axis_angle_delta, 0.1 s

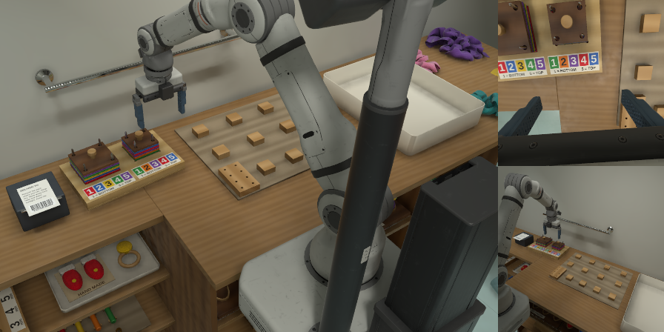R 646 129 210, 4 1 -100, 6 -100 -1, 110. Base. Camera -419 578 994, 63 -43 -64, -55 -83 2

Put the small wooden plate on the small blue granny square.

done
